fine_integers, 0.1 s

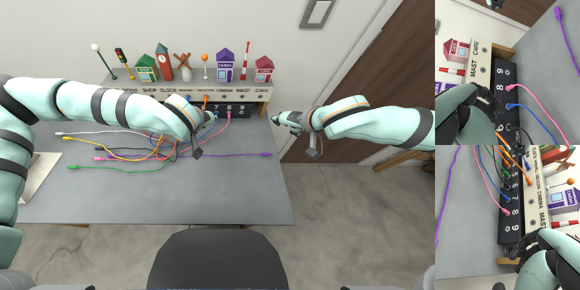R 481 -224 128, 30 -29 -91, 70 72 0, 22, tips 13 15 90, 14 64 91, 5 36 62. L 481 52 129, 31 29 -91, -70 72 0, 29, tips 12 -11 91, 13 -68 91, 5 -37 63. Base. Head 0 46. Camera 168 -1 502, 55 0 -83, 0 -100 0
48062,-22435,12812,10242,25299,-2233,2200,1345,1538,9038,1388,6376,9139,525,3619,6200,48149,5218,12873,-10220,25257,2252,2884,1239,-1083,9058,1298,-6768,9096,496,-3687,6262,0,0,0,26,7976

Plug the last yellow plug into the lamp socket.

48053,-22445,12824,10241,25294,-2233,2190,1419,1589,9037,1375,6396,9108,526,3619,6129,48457,9004,13428,-10226,25268,2243,2138,1339,-1783,8958,1398,-6068,8996,496,-3686,6062,3,-20,-2,55,7964
